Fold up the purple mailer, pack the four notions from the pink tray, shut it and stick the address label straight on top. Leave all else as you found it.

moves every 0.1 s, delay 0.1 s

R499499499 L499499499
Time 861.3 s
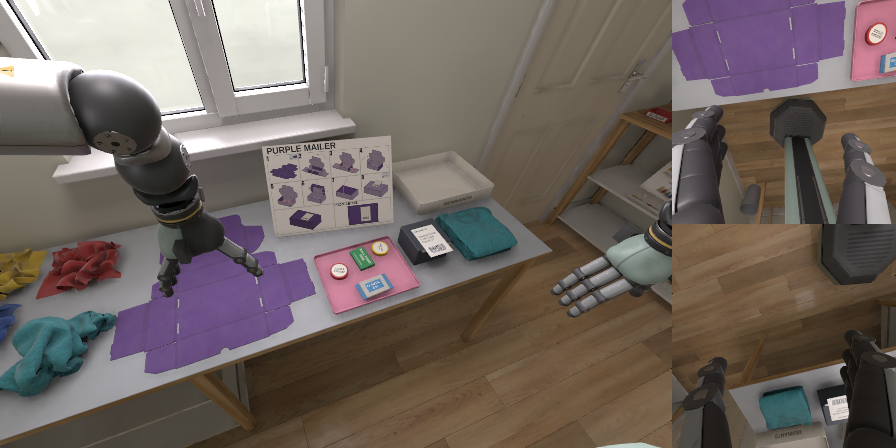C545 R627618321500600500401500487126t500425645i523574647m500574647r477574647e629505257 L447606323500600499599500513126t500576645i523426647m500426647r477426647e390510281 E492545

B501503506
B502512521
B503522538
B504528550
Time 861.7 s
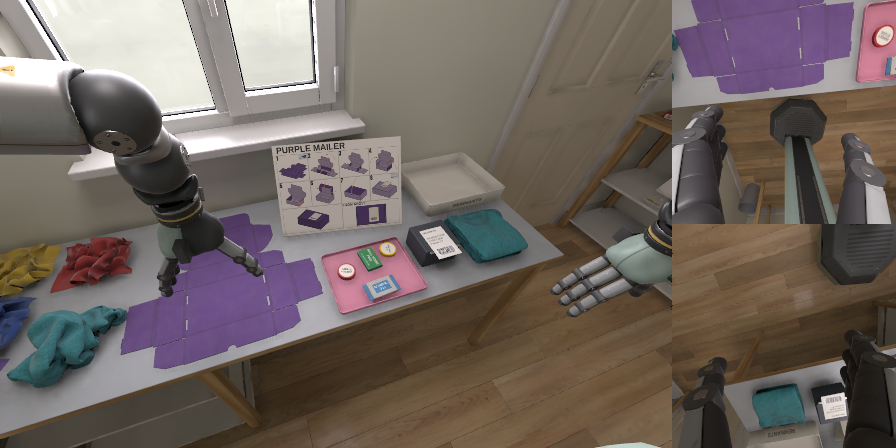C545 R625619322499600500401499487126t500425645i523574647m500574647r477574647e627505257 L445606323499600499599501513126t500576645i523426647m500426647r477426647e387510281 E492545

B504531554
B504528548
B503520535
L506498497 B501508516
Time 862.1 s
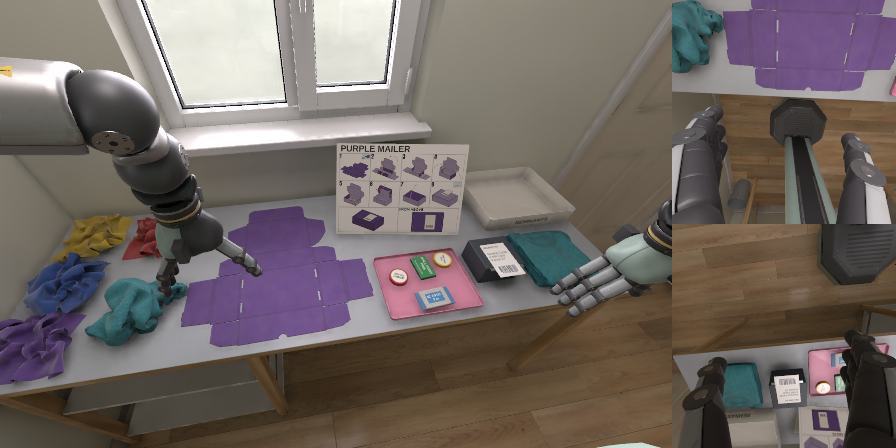C545 R628617321501600500401501487126t500425645i523574647m500574647r477574647e632505256 L447607323501600499599499513126t500576645i523426647m500426647r477426647e393510280 E492545

hold
hold
hold
hold
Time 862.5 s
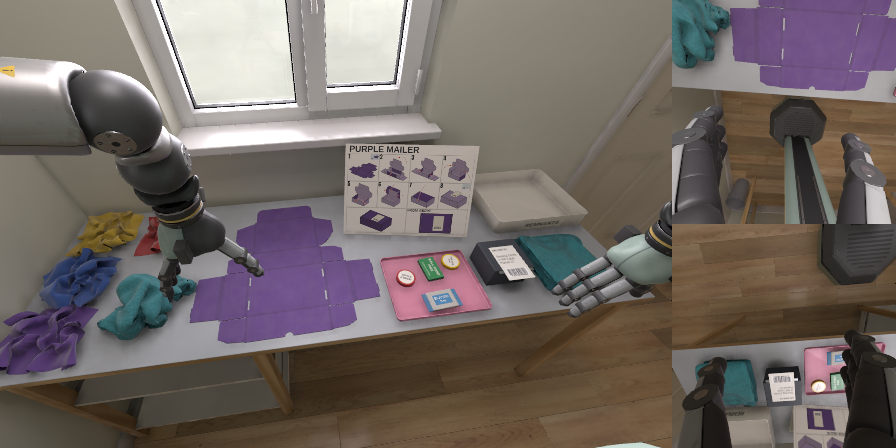C545 R626619322500600500401500487126t500425645i523574647m500574647r477574647e628505257 L446606323499600499599501513126t500576645i523426647m500426647r477426647e388510281 E492545

hold
hold
hold
hold
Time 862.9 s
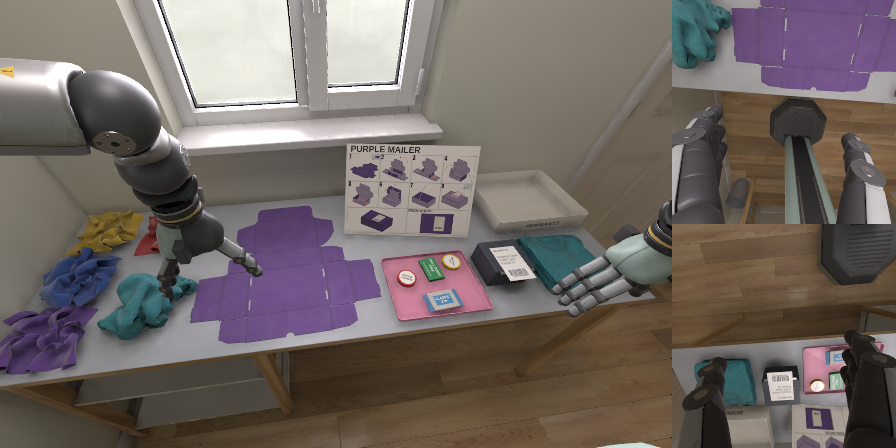C545 R627618321500600500401500487126t500425645i523574647m500574647r477574647e630505257 L447606323500600499599500513126t500576645i523426647m500426647r477426647e390510281 E492545

hold
E501501
E511510
E526523
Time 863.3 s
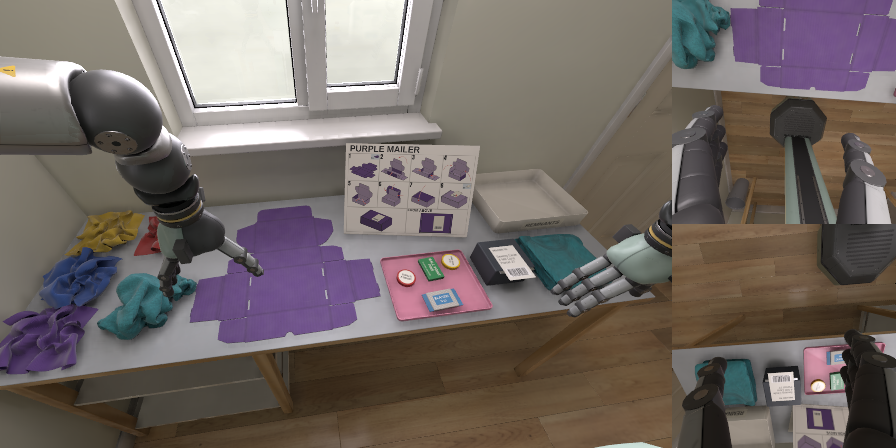C547 R629618319500600500401500489126t500425645i523574647m500574647r477574647e630505254 L449606324500600499599500510126t500576645i523426647m500426647r477426647e391510284 E494546

E533530
E526524
hold
hold
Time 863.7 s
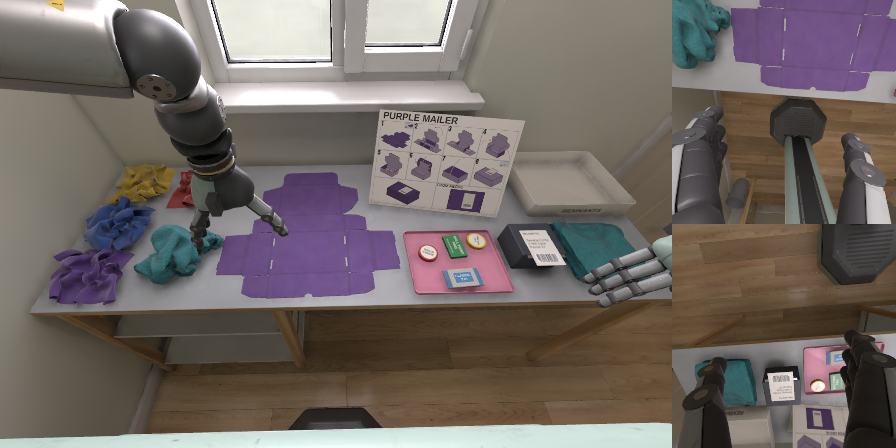C552 R637616306500600500400500499126t500425645i523574647m500574647r477574647e632503242 L459604330500600499600500500126t500576645i523426647m500426647r477426647e397508296 E500552

hold
hold
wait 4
R499501498501500501500
R499503498501500502500
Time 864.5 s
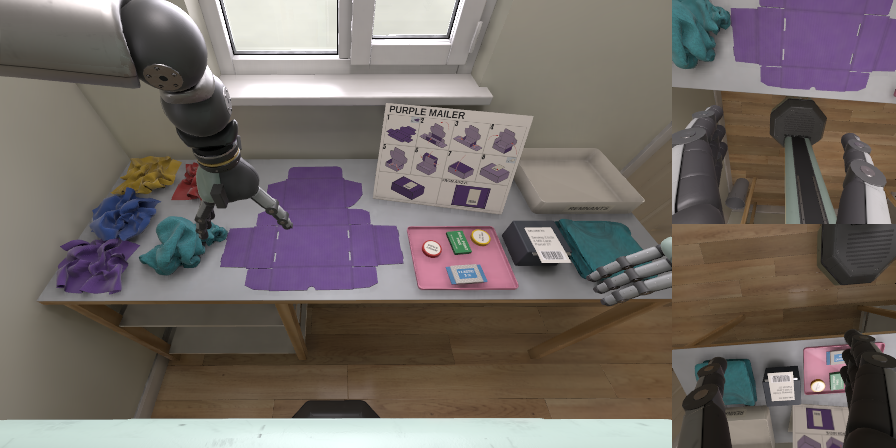C552 R638616306500600500400500500126t500425645i523574647m500574647r477574647e632503241 L459604331500600499600500500126t500576645i523426647m500426647r477426647e398508296 E500552

R499506498502500503500e508512495
R498508498502500505500e511517492
R496512498503500506500e512520491
R494514499503499507500e512522491
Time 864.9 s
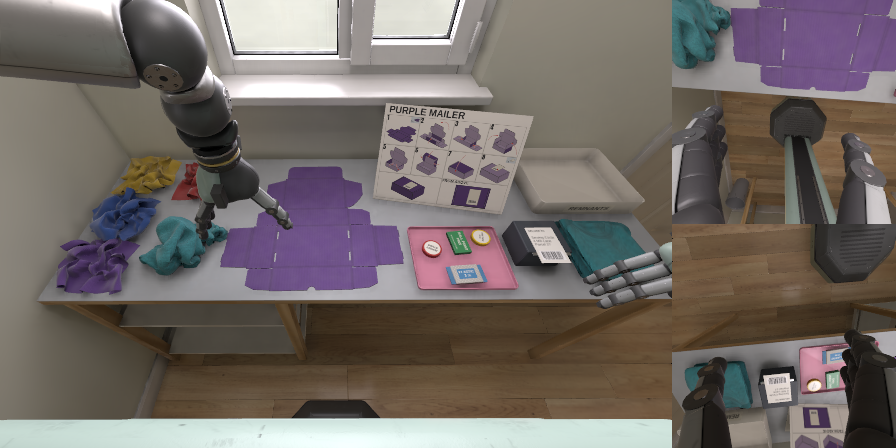C552 R637621305491600504400491499126t500425645i523574647m500574647r477574647e636509237 L459604331500600499600500500126t500576645i523426647m500426647r477426647e397508297 E500552

R491517500504498508500e513528491
R488520502504497509500e514532492
R483522505505496510500e514535495
R478524508505495511500e513538498
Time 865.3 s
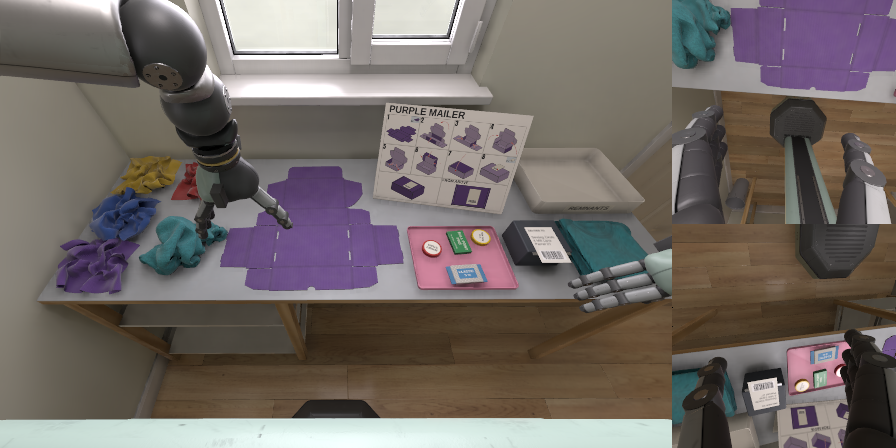C552 R632629307478597509402479494126t500425645i523574647m500574647r477574647e642523234 L459604331500600499600500500126t500576645i523426647m500426647r477426647e397508297 E500552

R473525511505494511500e512543501
R466526514506492511500e510547504
R459525518507490511500e507548510
R455523521506489511500e505546518
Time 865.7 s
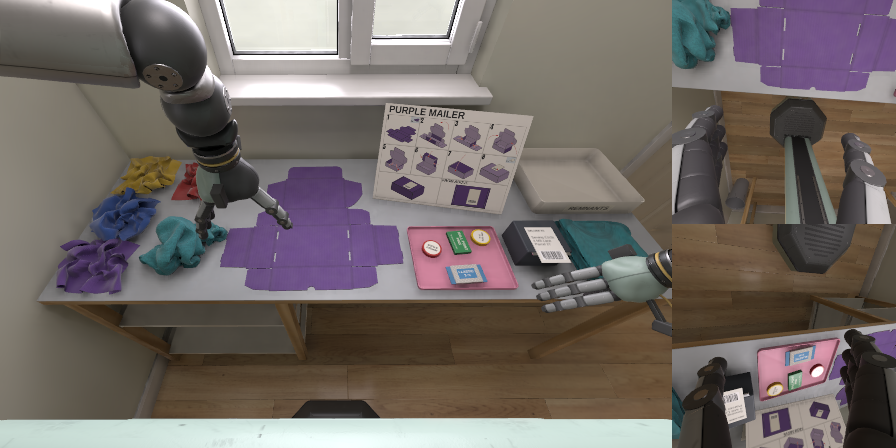C552 R618641313460591513409463481126t500425645i523574647m500574647r477574647e646542235 L459604331500600499600500500126t500576645i523426647m500426647r477426647e397508297 E500552

R449521524506486511500
R445519525507485510500
R442515525507484509500e494537536
R438512524506482507500e489532542
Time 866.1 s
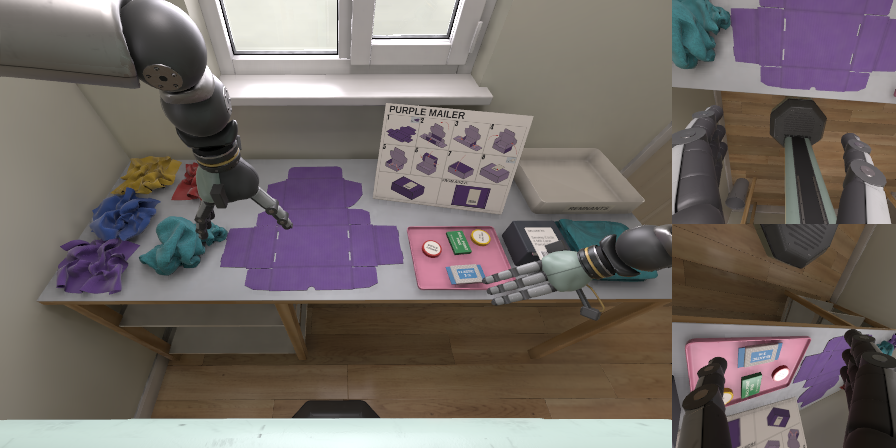C552 R595650324444582511422453459126t500425645i523574647m500574647r477574647e645560247 L459604331500600499600500500126t500576645i523426647m500426647r477426647e397508296 E500552

R435508526507479505500e484529551
R438507522506479503500e481522552
R445504519505480500500e478513552
R449501517505479498500e475505551
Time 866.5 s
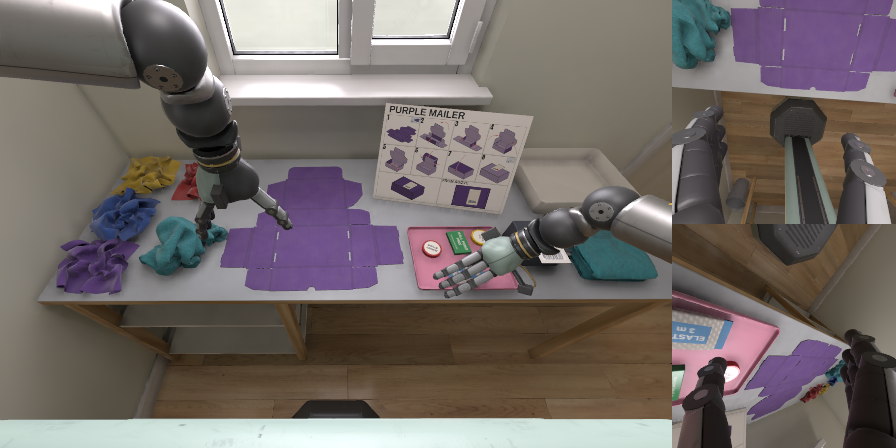C552 R568653334438579499442454433126t500425645i523574647m500574647r477574647e638569269 L459604331500600499600500500126t500576645i523426647m500426647r477426647e398508296 E500552

R453498515505479496500e471500553
R461497513505480493500e470494548
R466495514506480492500e468487546
R473493514506481491500e467483543
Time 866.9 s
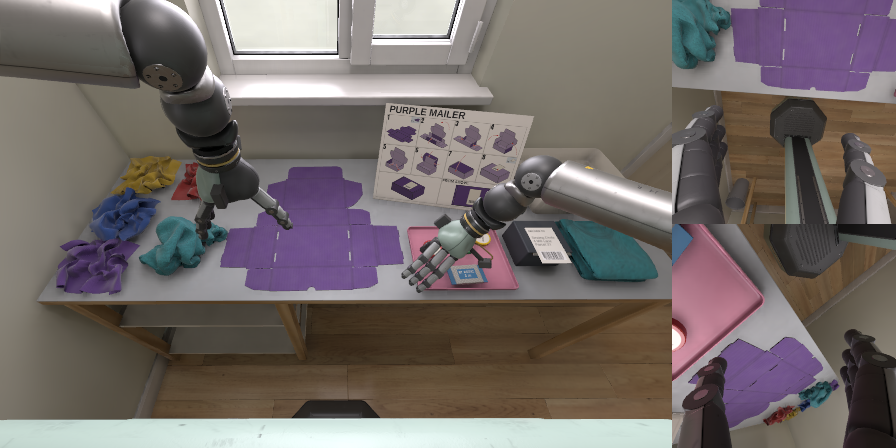C552 R550652341448584486464464414126t500425645i523574647m500574647r477574647e625566290 L459604330500600499600500500126t500576645i523426647m500426647r477426647e398508296 E500552

R479491514506482490500e467479538
R484490515507483489500e467477534
R490488515507484489500e468475530
R494487514506486489500e470477524
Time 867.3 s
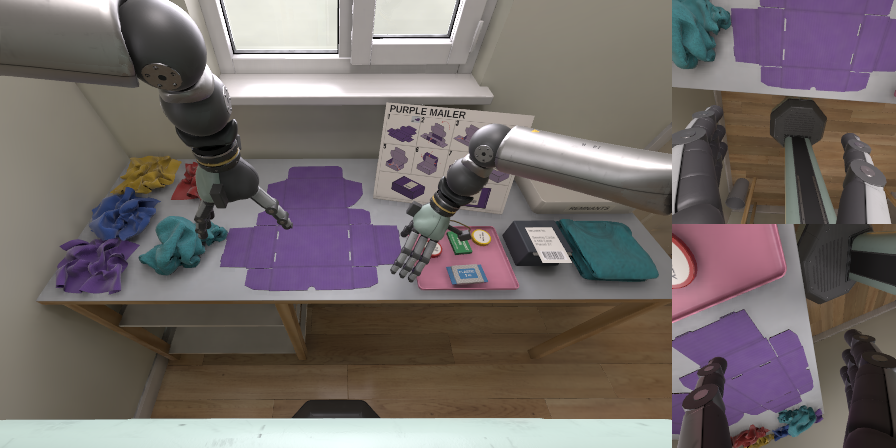C552 R543649347466592483484477404126t500425645i523574647m500574647r477574647e612556304 L459604330500600499600500500126t500576645i523426647m500426647r477426647e398508296 E500552

R497488513505488490500e472476520
R499488513505490490500e474479516
R500487513505491491500e477481513
R501489510504493493500e481484509
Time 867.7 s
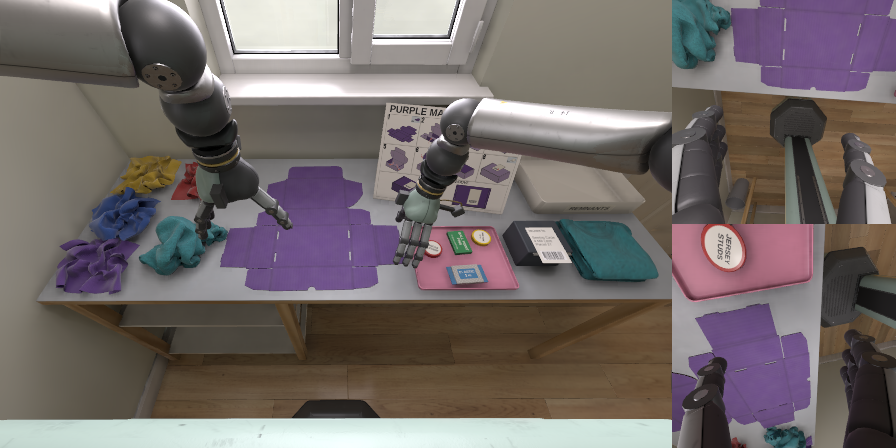C552 R543644353482597486497485401126t500425645i523574647m500574647r477574647e601546311 L459604330500600499600500500126t500576645i523426647m500426647r477426647e398508296 E500552

R501491508504495494500e484487507
R501493505503496495500e489491505
R501495503
hold
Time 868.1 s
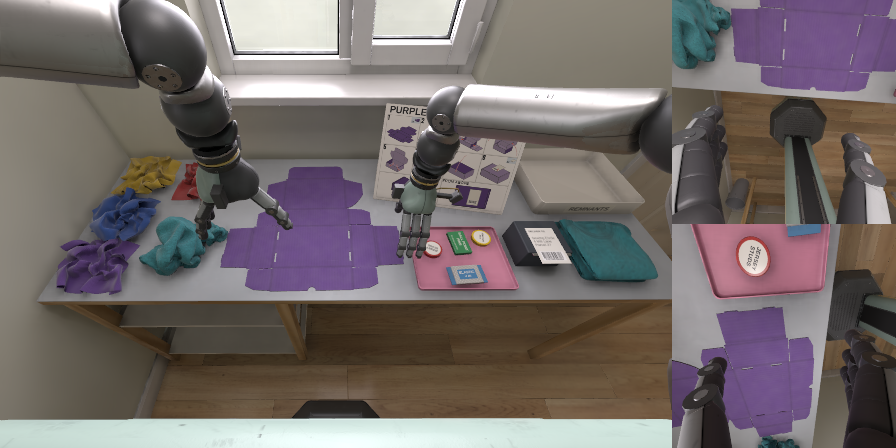C552 R543641357489599489502489401126t500425645i523574647m500574647r477574647e597542313 L459604330500600499600500500126t500576645i523426647m500426647r477426647e398508296 E500552

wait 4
R500499498
hold
R500498498
hold
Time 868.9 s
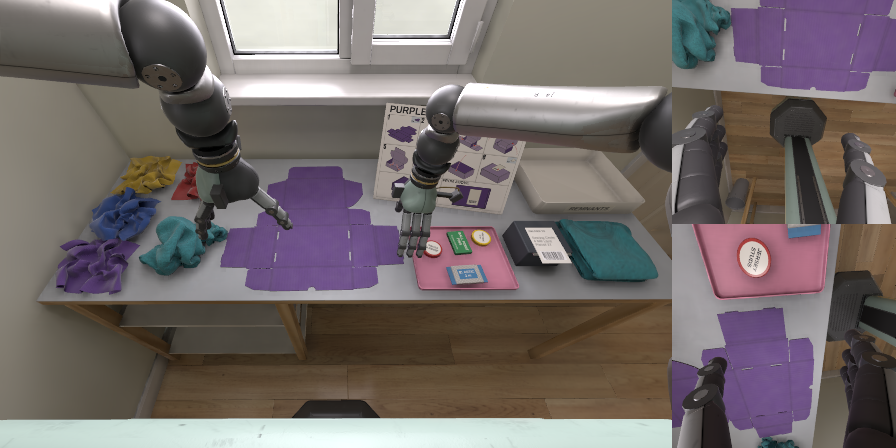C552 R543641356489599489502489401126t500425645i523574647m500574647r477574647e597542313 L459604330500600499600500500126t500576645i523426647m500426647r477426647e398508296 E500552

hold
R495513510 L489514506499489500500
R490527521 L478529513498478500500
R488532526 L474535517497474500500
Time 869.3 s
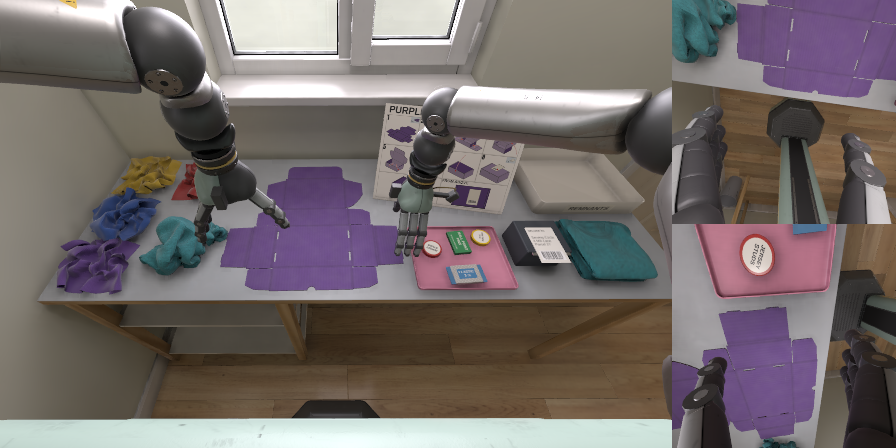C552 R540648363489599489502489401126t500425645i523574647m500574647r477574647e591546316 L453612334500600497598501521126t500576645i523426647m500426647r477426647e395513298 E500552

R488531526501499499500 L475534517498474500500
R489530524 L479533515498474500500
R490527522 L481532515498474500500
R494517513 L482532517498474500500
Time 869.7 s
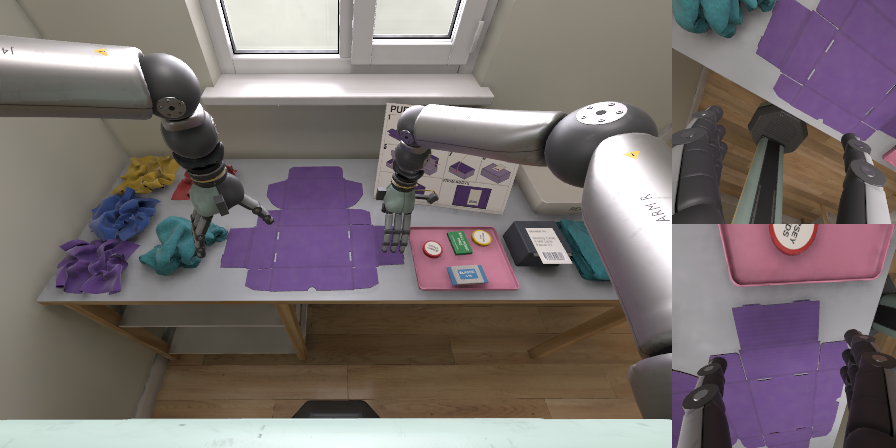C552 R536661372490599489503489401126t500425645i523574647m500574647r477574647e575556320 L445627342502600493582502557126t500576645i523426647m500426647r477426647e393523300 E500552

L483532519498474500500e503521510
L485532520498474501500
L488530521499475501500
L487532522499474500500
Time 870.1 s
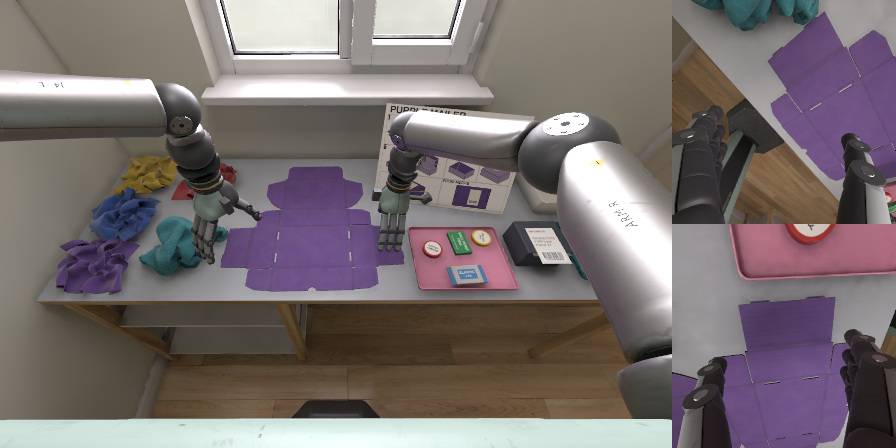C552 R535662373490599489503489401126t500425645i523574647m500574647r477574647e573557320 L438642351505599491553505584126t500576645i523426647m500426647r477426647e394533305 E500552

R501499499 L487532524498474500500
L488532526498474500500
L490530527499474500500
L490530528499474500500
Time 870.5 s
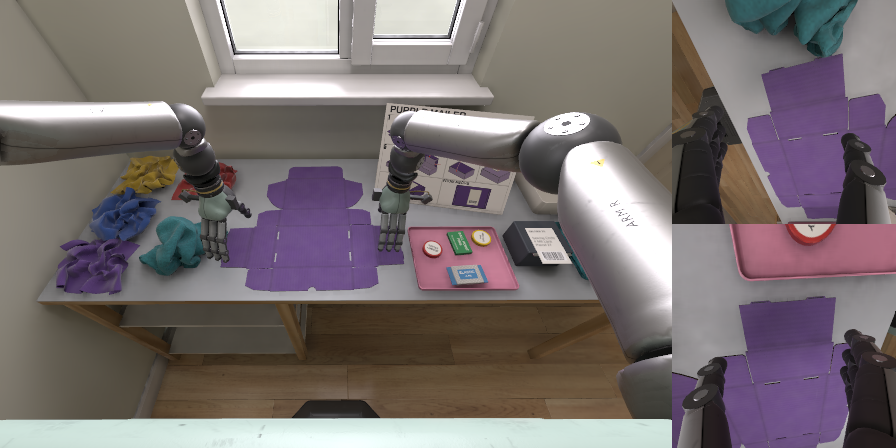C552 R536662373490599489503490401126t500425645i523574647m500574647r477574647e574557320 L433656363509599490516509598126t500576645i523426647m500426647r477426647e399545309 E500552

L491529527498476500500
L494518517499485501500
L499504505
hold
